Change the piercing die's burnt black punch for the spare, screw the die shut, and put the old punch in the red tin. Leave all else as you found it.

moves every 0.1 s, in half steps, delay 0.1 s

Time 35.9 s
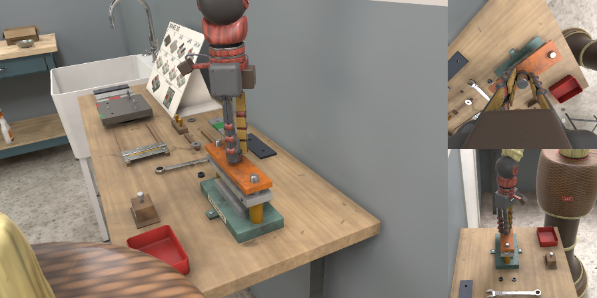C527 R499584413500600500501500400031e480434348

R497496495500380500500
R497496495502380501500
R497496495502380501500
R497496495500380500500
R497496495500378500500
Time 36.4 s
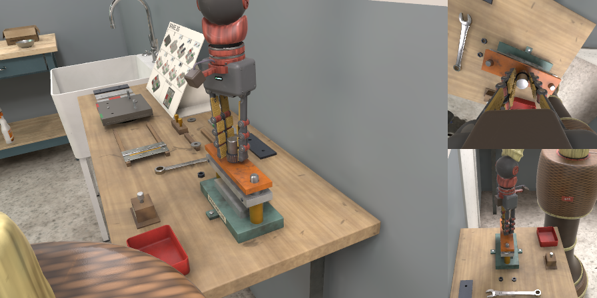C527 R499584413500600500587500450031e480433348

R497496495500378500500
R497496495501380498500
R498496493501380498500
R500496494501380498500
R500496494501380498500
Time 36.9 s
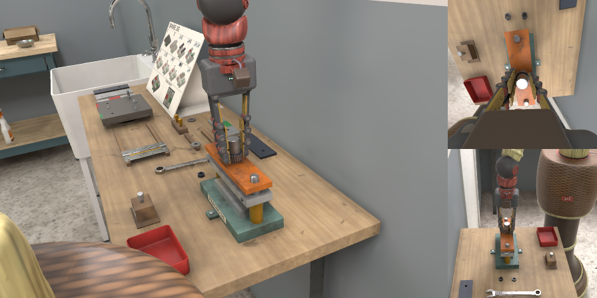C527 R499584413499600500586500551031e480433348

R499496496501380498500
R499496496501380498500
R499496496501380498500
R499496496501378498500
R499496496502378499500
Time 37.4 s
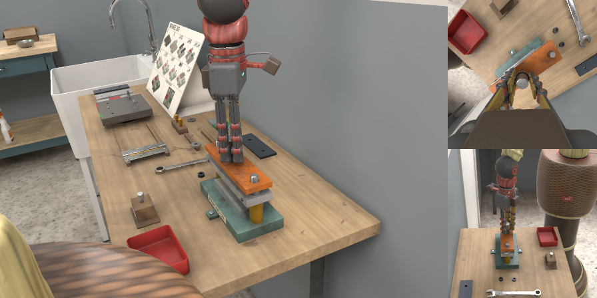C527 R498584413499600499500501600030e480434348

R499496496502380499510
R499496496502380499500
R499496496502386499500
R499496496502426499500
R499496498500476500500
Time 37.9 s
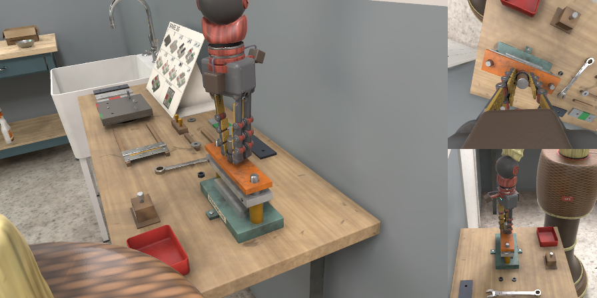C527 R499583413500600500415500553034e480433348

R499496498500538500500
R498498499500582500500
R499498498500606500500
R499496498500612500500
R499496498500612500500
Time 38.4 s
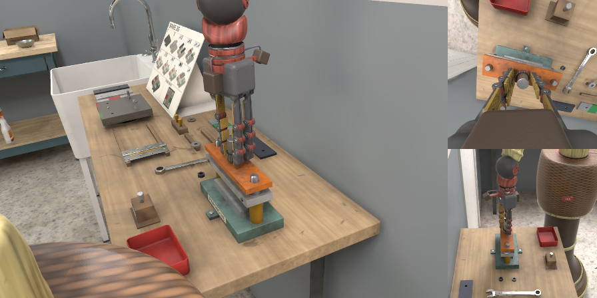C527 R499584413500600500451500587041e480434348

R499496498500612500500
R499496498500612500500
R499496498500612500500
R497498497499610502500
R497498497499610502500
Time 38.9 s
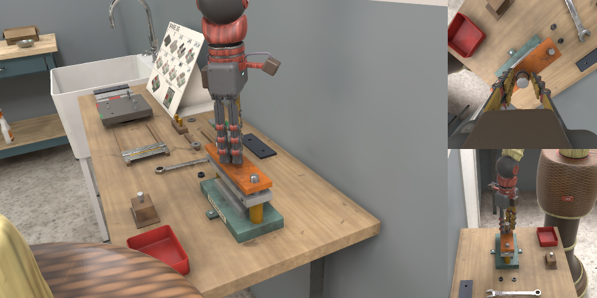C527 R499583413500600500545500589041e480434348

R499496498500610500500
R499496498500612500500
R499496498500612500500
R499496498500612500500
R499496498500610500500
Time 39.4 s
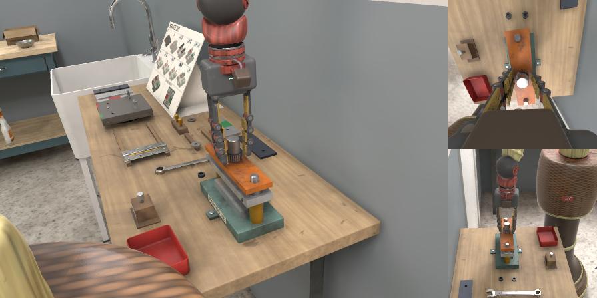C527 R499584413500600500599500514041e480434348

R499496498500610500500
R499496498499610502500
R499496498499612502500
R499496498500612500500
R499496498500612500460
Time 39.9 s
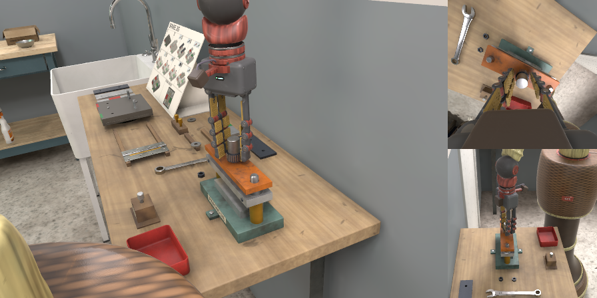C527 R499584413499600500568500426041e480434348

R497496497500610500500
R497496497500604500500
R499496498500568500500
hold
hold
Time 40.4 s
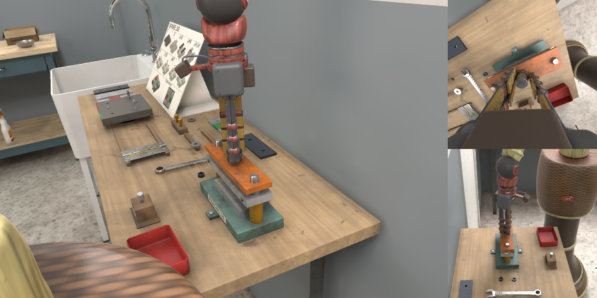C527 R499583413500600500496500400031e480433348

R499498498500500500500
hold
Re501500511
hold
hold
